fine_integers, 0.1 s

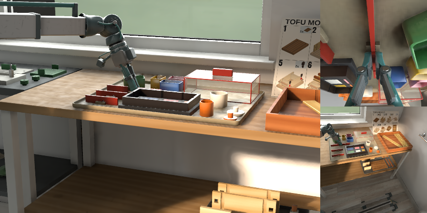R 628 -520 36, 0 -40 -92, 100 1 0, 5. Base. Camera -1052 -1285 467, 90 36 -27, 37 -93 0
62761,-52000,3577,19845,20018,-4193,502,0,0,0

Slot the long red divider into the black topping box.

62761,-52000,4076,19823,20045,-4177,49,2,1,0
